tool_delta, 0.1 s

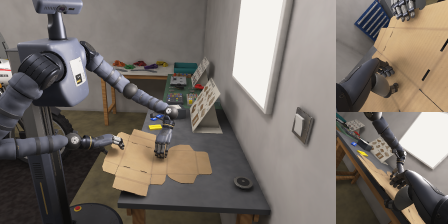R -249 617 1031, 46 84 28, 71 -54 44, 45, tips 15 16 124, 21 76 125, 4 76 126, -12 77 122, -27 79 110. L -27 670 1092, 0 100 -1, 37 1 93, 29, tips 16 -28 123, 21 -71 124, 4 -72 124, -12 -77 122, -28 -79 109. Base. Camera 1487, 1 37 93, 100 -2 0

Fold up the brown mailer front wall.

R493529481513503495497t500503500i500500500r500500500l500500500 L501504512499500500505t499504501i500499501m500499500r500500500l500500500 B500500500
